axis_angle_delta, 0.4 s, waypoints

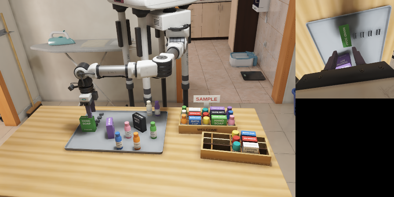R 308 -594 122, 0 0 -100, -80 60 0, 46. Base. Camera 1364 -864 759, -76 43 -49, 53 85 -7

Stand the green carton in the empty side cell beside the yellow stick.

position: -3.2 -2.3 -0.9; rotation: -0.20 -0.04 -0.98 1.8
base: 0.0 0.0 0.0
